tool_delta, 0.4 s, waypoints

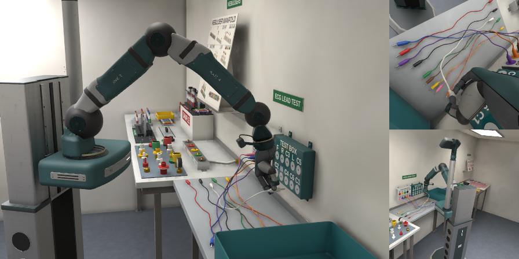R 240 439 1105, 38 71 -59, -10 66 74, 1, tips 18 35 106, 18 56 108, 7 45 62. Base. Camera 575, 0 22 98, 100 0 0

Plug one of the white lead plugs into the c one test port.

R474518508499496492499t502516491i504485490m500499500 B500500500
